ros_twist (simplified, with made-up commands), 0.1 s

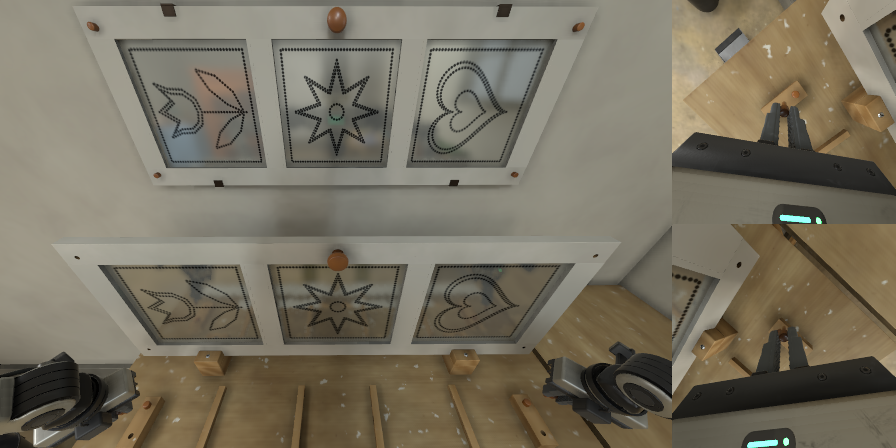R 345 -465 823, 31 -7 -95, -58 -81 -13, 12. L 316 436 823, 23 19 -95, 64 -77 0, 12. Base. Head 0 32. Camera 130 0 1379, 85 0 -52, 0 -100 0

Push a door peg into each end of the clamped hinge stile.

right_twist: {linear: {x: 0.059, y: -0.036, z: 0.001}, angular: {x: -0.21, y: -0.66, z: 0.26}}
right_gripper: {position: 0.000}
left_twist: {linear: {x: 0.036, y: 0.012, z: 0.007}, angular: {x: 0.37, y: -0.56, z: -0.23}}
left_gripper: {position: 0.000}
cmd_vel: {linear: {x: 0.000, y: 0.000}, angular: {z: 0.00}}
head: {pan: 0.00, tilt: 0.00}
